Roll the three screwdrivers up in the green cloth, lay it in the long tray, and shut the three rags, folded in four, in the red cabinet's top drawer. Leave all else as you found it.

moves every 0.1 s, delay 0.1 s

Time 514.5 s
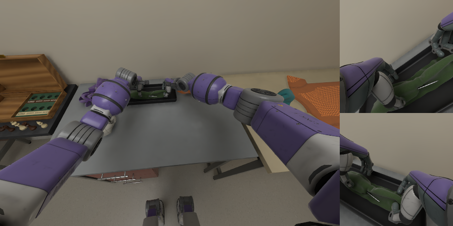C555 R490625379456590499480491598014t517526607i517568608m506543574r490540566e561563300 L455623379500600505508505400050t515486624i521421625m504421625r488420621e435578281 E495555

R505488500499499500500 L498490499
R505489500500495498500 L498489499500502500500
R505489501502491495500 L498489499499505500500
R505490501504488494500 L497489499499507500500
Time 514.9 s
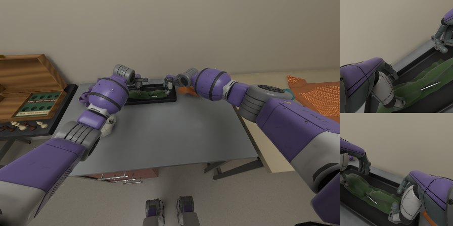C555 R492620379458590497477493597014t517526607i517568608m506543574r490540566e564560300 L454619379500600505507505400050t515486624i521421625m504421625r488420621e433577280 E495555

R506491501505486493500 L496490499498508500500
R508491501506486493500 L496491498498509500500
R508491501506486493500 L496491498498509500500
R509491502505486493500 L494490498498508500500
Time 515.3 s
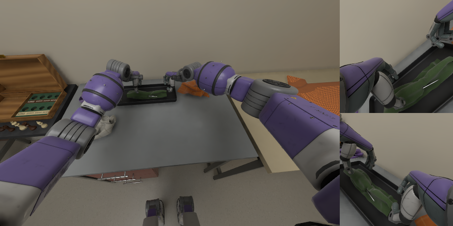C555 R495617379467594496458489590014t517526607i517568608m506543574r490540566e565557302 L453615378500600503495503400050t515486624i521421625m504421625r488420621e430575281 E495555

R509492502505486493500 L494490499498507500500
R507495501504489494500 L496493499499506500500
R506497500503492496500 L497496499499505500500
R503498500 L497498499
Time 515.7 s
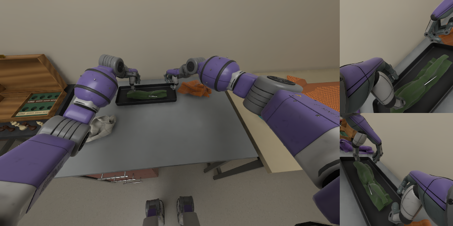C555 R499614380478597498441488580015t517526607i517568608m506543574r490540566e566555302 L451611377500600501485501401050t515486624i521421625m504421625r488420621e427573282 E495555

hold
L500500500
R500500500
hold
hold
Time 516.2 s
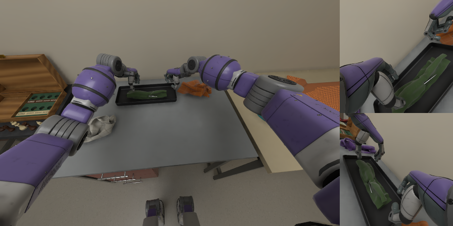C555 R500613380479598498438488577015t517526607i517568608m506543574r490540566e566555302 L450610377500600500482500402050t515486624i521421625m504421625r488420621e427572282 E495555

Rt500500501i500501502
Rt500494509i498508511
Rt500481517i497523517
Rt500470515i499530512
Rt501471507i501523504
Rt499481500
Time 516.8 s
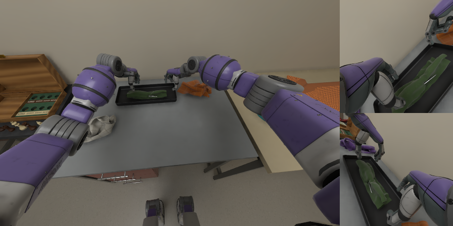C555 R500613380479598498438488577046t517507623i514592625m506543574r490540566e566555302 L450610377500600500482500402050t515486624i521421625m504421625r488420621e427572282 E495555

Rt497491498i500506499
Rt498497499
hold
hold
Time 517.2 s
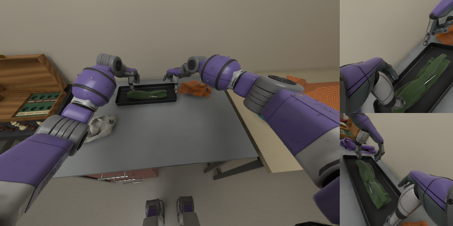C555 R500613380479598498438488577072t515488623i515606624m506543574r490540566e566555302 L450610377500600500482500402050t515486624i521421625m504421625r488420621e427572282 E495555

R498500501501498499500t500506501i500495501
R497501502502496498500t500511502i500489502
R495501502504494497500t500511501i500488501
R495501502505493496500t500512500i500487500
R494501502505493496500t500510500i500489500
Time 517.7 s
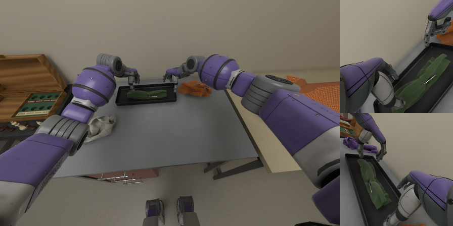C555 R499613381482598500434487574056t516498625i515595626m506543574r490540566e564555303 L450610377500600500482500402050t515486624i521421625m504421625r488420621e427572282 E495555

R494501503505493497500t500510500i500488500
R494501503505492497500t500511500i500488500
R494501503504492496500t500510500i500488500
R494501503504493496500t500509500i500488500
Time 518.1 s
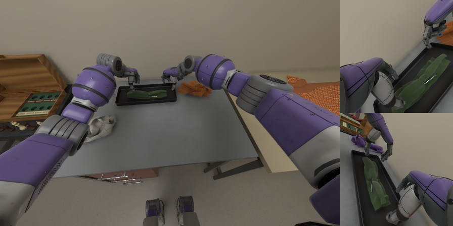C555 R497614382486599506425486565035t516511625i515579625m506543574r490540566e560555303 L450610377500600500482500402050t515486624i521421625m504421625r488420621e427572282 E495555

R493501502505493496500t499509500i500488500
R494502502505493497500t500509500i500494500
R494501503505493497500t500511500i500494500
R494502503505493496500t500502499i500496499r500500499
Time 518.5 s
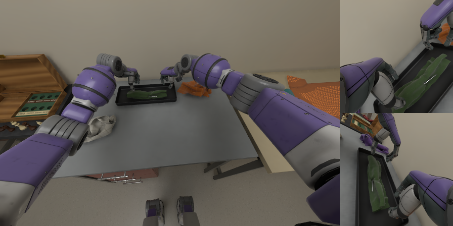C555 R494614383491599511418486556017t515523625i515565626m506543574r490540566e556555304 L450610377500600500482500402050t515486624i521421625m504421625r488420621e427572282 E495555

R494501503505493496500t500506498i501490498m500500498r500500498
R494501502504493496500t500504500i500499500m500501500r499500500
R495501503504492496500t500504500i500498500r499500500
R494501502505492497500t500507499i500496499m500500498r500500498
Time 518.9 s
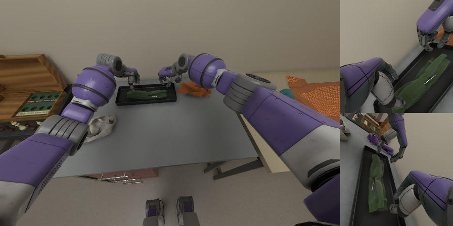C555 R492615385495598517412488546006t515530624i516558625m506543573r490540565e551555304 L450610377500600500482500402050t515486624i521421625m504421625r488420621e427572282 E495555

R494501502505493497500t499500500i500502500m500500501r501500500
R495501502504495497500i499504501
R497501502503496498500t500497501i499505501m500500502r500500502
hold
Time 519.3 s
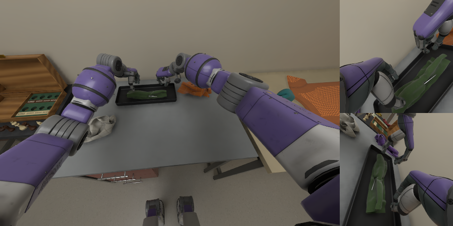C555 R490615386498597523407489536005t515532624i516560625m506544574r490540565e547555305 L450610377500600500482500402050t515486624i521421625m504421625r488420621e427572282 E495555

R500501500500499499500
hold
hold
hold
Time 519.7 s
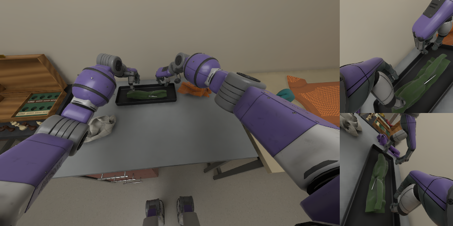C555 R489616386498597524406490533007t515531624i515562625m506544575r490540566e545554305 L450610377500600500482500402050t515486624i521421625m504421625r488420621e427572282 E495555

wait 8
R498506499503499500500
R496512498506499500500
R494517497508498500500
R494517496509497500500e508511495
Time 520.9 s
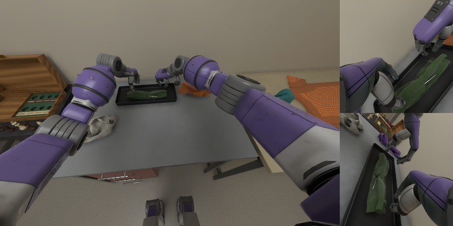C555 R489618386498596528406489532007t515531624i515562625m506544575r490540566e546556304 L450610377500600500482500402050t515486624i521421625m504421625r488420621e427572282 E495555

R495514495509497500500
R498508495506497500500
R500503495502497500500
R500502494499498499500
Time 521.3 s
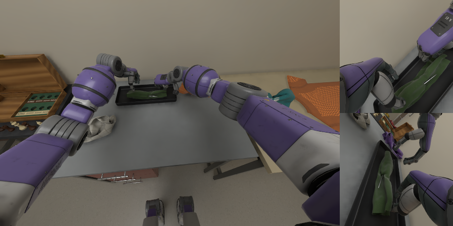C555 R487623384497592539405486527007t515531624i515562625m506544575r490540566e550560302 L450610377500600500482500402050t515486624i521421625m504421625r488420621e427572282 E495555

R500501493498498499500
R501500493498498499500
R501500493498497499500
R500500492497497499500
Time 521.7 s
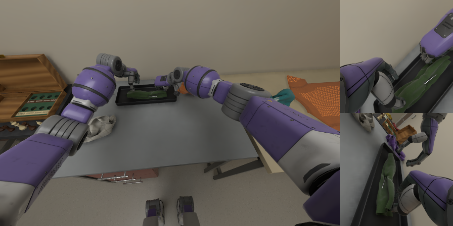C555 R487624382497593537404487524007t515531624i515562625m506544575r490540566e552561302 L450610377500600500482500402050t515486624i521421625m504421625r488420621e427572282 E495555

R500501492497498499500
R501501493497498499500
R501501494497498499500
R501500494497499499500
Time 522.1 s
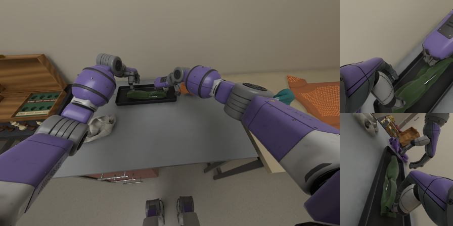C555 R487624378497594533403490521007t515531624i515562625m506544575r490540566e553560302 L450610377500600500482500402050t515486624i521421625m504421625r488420621e427572282 E495555

R500501494497499499500
R500501493496498499500
R500501493496498499500
R501502494497498499500
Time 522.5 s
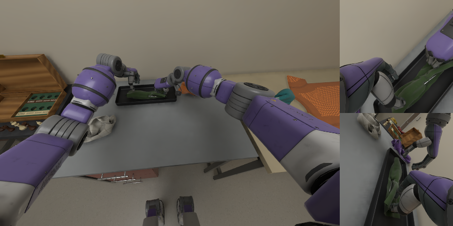C555 R487624375498596529402492519007t515531624i515562625m506544575r490540566e554560302 L450610377500600500482500402050t515486624i521421625m504421625r488420621e427572282 E495555

R501502495497499500500
R501503495497499500500
R500504495
R500505495
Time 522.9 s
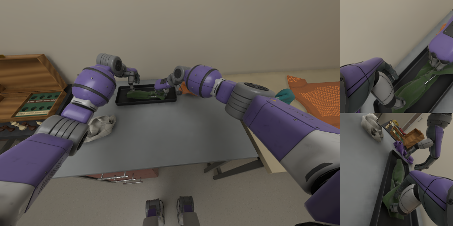C555 R488625373498597524402493517007t515531624i515562625m506544575r490540566e554560302 L450610377500600500482500402050t515486624i521421625m504421625r488420621e427572282 E495555

R500505496
R500504498
R500502499
hold
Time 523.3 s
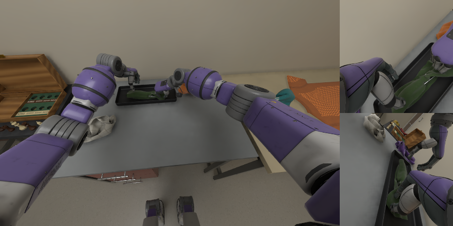C555 R488627371498597524402494517007t515531624i515562625m506544575r490540566e555561301 L450610377500600500482500402050t515486624i521421625m504421625r488420621e427572282 E495555

hold
hold
R500500502
R500500504
R500499507
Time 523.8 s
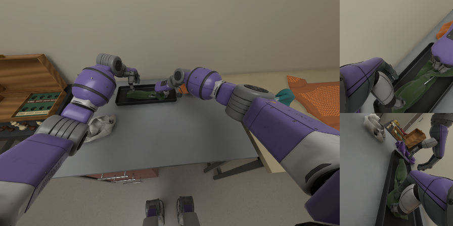C555 R488627372498597524402494517007t515531624i515562625m506544575r490540566e555561301 L450610377500600500482500402050t515486624i521421625m504421625r488420621e427572282 E495555

R500499508
R500499507
R500500505
R501499505
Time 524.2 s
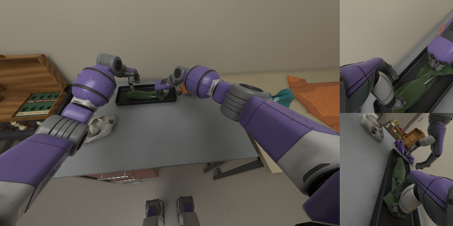C555 R488627374498597524402493517007t515531624i515562625m506544575r490540566e551561302 L450610377500600500482500402050t515486624i521421625m504421625r488420621e427572282 E495555

R501497505
R500493504
R501490503
R502487503
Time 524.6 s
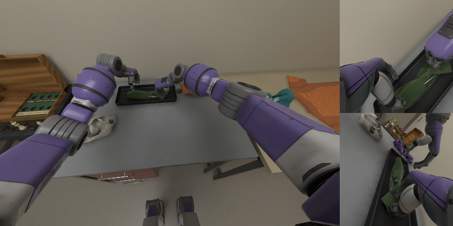C555 R488625376498597524402493517007t515531624i515562625m506544575r490540566e549560302 L450610377500600500482500402050t515486624i521421625m504421625r488420621e427572282 E495555

R503487502
R504488500
R507489499
R510489497e518492501
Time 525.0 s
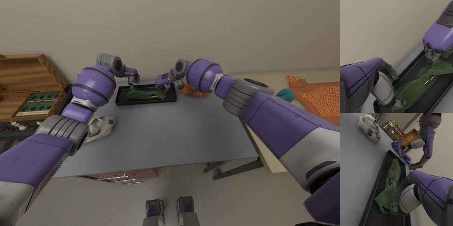C555 R489620377498597524402494517007t515531624i515562625m506544575r490540566e552558303 L450610377500600500482500402050t515486624i521421625m504421625r488420621e427572282 E495555

R514489495
R513491495
R510496495
R506497497
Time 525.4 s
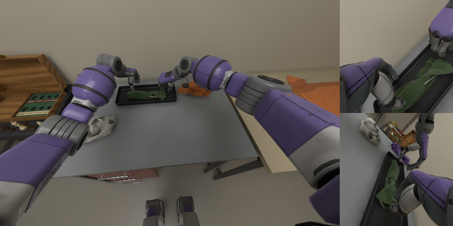C555 R494616375498597524402494517007t515531624i515562625m506544575r490540566e560555303 L450611377500600500482500402050t515486624i521421625m504421625r488420621e427572282 E495555

hold
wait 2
Li500499500m500501500
Lt500506501i499492502m500510497r500506498
Lt500515501i497484501m501526481r500526487
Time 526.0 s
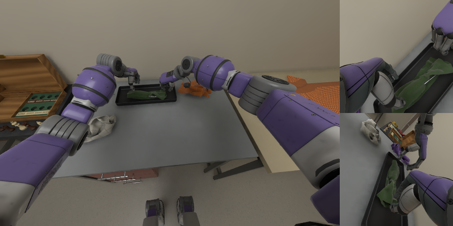C555 R495615374498597524402494517007t515531624i515562625m506544575r490540566e563555303 L450610377500600500482500402050t515486624i521420625m504421625r488420621e427572282 E495555

Lt500522499i495479498m502532462r501537468
Lt501519498i496485498m502522458r502530454
Li497490498m501508475r502511463
Lt500504499m501502491r501502479
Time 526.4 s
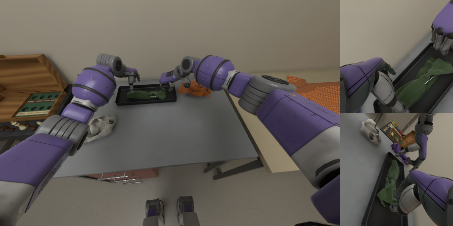C555 R495615374498597524402494517007t515531624i515562625m506544575r490540566e563555303 L450610377500600500482500402066t515508624i516398625m506455587r489458588e427572282 E495555

Lm500500495
Lr500500497
R501500500500501500500 L501500499500502500500t500495501i500505501m500500497
R504498499500502500500 L504500498501506500500t500490501i500510501
